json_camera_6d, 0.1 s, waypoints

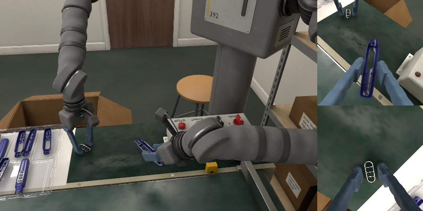R -250 134 911, -1 81 58, -56 48 -67, 30. L -17 135 780, -48 25 84, 75 -38 54, 24. Camera 657, 1 -81 -58
{"right": {"position": [-0.250, 0.134, 0.911], "rotation": [0.825, 0.334, -0.455, -0.564, 0.480, -0.672], "gripper": 0.030}, "left": {"position": [-0.017, 0.135, 0.780], "rotation": [-0.452, -0.892, 0.006, 0.752, -0.378, 0.540], "gripper": 0.024}}

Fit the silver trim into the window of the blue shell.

{"right": {"position": [-0.243, 0.130, 0.921], "rotation": [0.822, 0.333, -0.462, -0.570, 0.475, -0.671], "gripper": 0.030}, "left": {"position": [-0.017, 0.136, 0.780], "rotation": [-0.452, -0.892, 0.006, 0.752, -0.378, 0.540], "gripper": 0.022}}
